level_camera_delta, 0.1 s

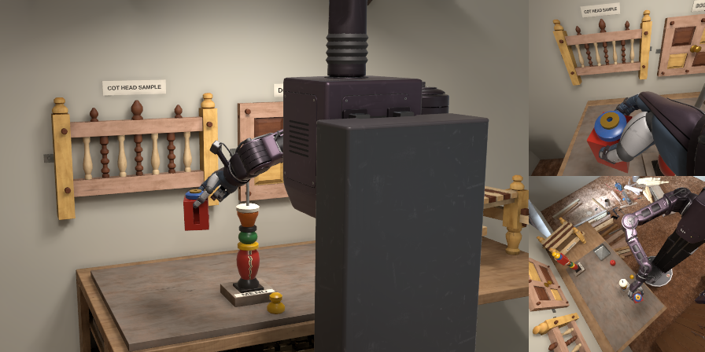R -156 353 1564, -71 71 -3, -4 0 100, 51, tips 11 8 105, 20 71 105, 5 72 105, -8 35 48, -18 35 43. Base. Camera 631, 0 19 98, 100 0 0

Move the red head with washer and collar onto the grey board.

R484555502500505500485t501516499i500492499m501492499r500500500l500500500 B500500500
